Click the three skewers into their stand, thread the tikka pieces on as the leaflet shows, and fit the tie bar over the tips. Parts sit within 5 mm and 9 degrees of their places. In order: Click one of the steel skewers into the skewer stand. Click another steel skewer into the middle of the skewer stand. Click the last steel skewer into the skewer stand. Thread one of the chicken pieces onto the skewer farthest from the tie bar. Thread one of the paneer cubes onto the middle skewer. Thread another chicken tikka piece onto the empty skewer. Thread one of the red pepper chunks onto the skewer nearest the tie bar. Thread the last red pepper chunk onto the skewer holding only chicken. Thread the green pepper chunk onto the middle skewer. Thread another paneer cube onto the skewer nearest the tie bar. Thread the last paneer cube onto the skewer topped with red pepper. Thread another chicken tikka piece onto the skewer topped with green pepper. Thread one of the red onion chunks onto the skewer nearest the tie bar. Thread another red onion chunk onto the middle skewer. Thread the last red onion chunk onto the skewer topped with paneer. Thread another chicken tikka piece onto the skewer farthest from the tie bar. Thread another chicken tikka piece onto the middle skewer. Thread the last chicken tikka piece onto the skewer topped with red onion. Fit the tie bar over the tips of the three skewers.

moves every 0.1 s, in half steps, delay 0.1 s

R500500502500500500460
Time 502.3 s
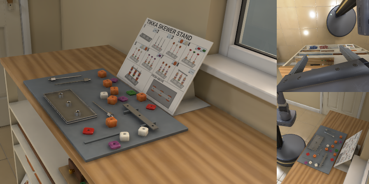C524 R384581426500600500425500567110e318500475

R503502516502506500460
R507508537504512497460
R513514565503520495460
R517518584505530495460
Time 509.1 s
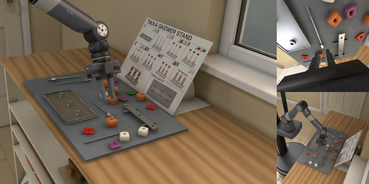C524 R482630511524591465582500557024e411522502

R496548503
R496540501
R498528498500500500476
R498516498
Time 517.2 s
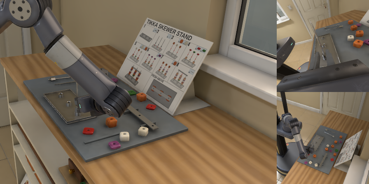C524 R461624500444541572579500561022e432541465

R519486539483480485500
R514496554480478481500
R512502559480476479500
R513500561480476479500
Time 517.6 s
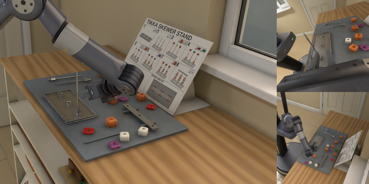C524 R465621509440556557569500573025e431538476

R513500561482476477500
R512500559484478476500
R512502559484476476500
R512502559485476474500
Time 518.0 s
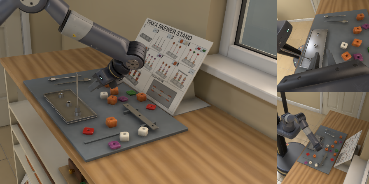C524 R468622522443573537555500584025e429537488

R512500559485478474500
R512498559487478474500
R512500559489476473500
R512500557491476473500
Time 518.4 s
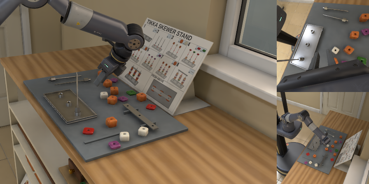C524 R471622535453586520539500592025e425536499

R510500559491476473500
R506500556491478473500
R501502553493478471500
R495502552495476470500
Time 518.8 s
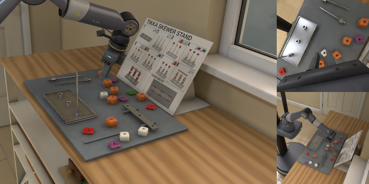C524 R473623548469595507522500598025e420535509

R490504548497476472500
R484504547497476472500
R477504543499478472500
R469504542501478469500
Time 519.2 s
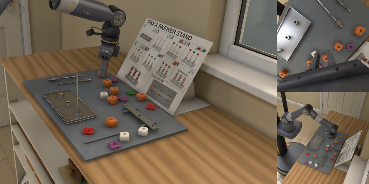C524 R471624558487599501506500600025e414532513

R464506539501478471500
R460506538501476471500
R456508536503476471500
R451506535505476471500
